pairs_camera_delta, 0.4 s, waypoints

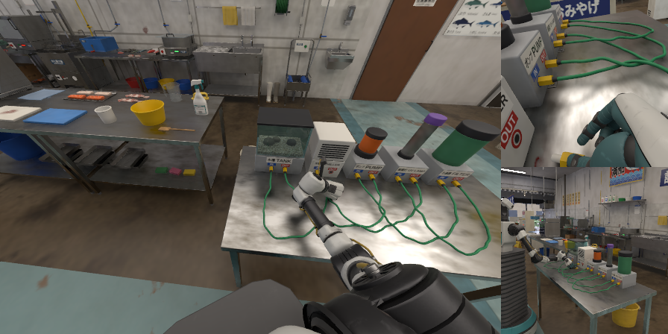R 398 94 823, 28 8 96, 91 30 -29, 5, tips 18 31 125, 16 60 126, 6 43 74, -10 40 66, -21 39 60. Base. Head -24 42. Camera 659, 1 -72 -69

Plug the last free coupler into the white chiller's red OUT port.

position x=+20 y=+10 z=-5 rotation rx=-0.5 ry=+4.5 rz=+4.5 grip=-4 thumb thumb_x=-6 thumb_y=+3 thumb_z=-1 index index_x=+0 index_y=+0 index_z=+0 middle middle_x=+0 middle_y=+0 middle_z=+0 little little_x=+0 little_y=+0 little_z=-1 | base forward=+0 left=+0 turn_left=+0.0 | head pan=+0.1 tilt=+0.0
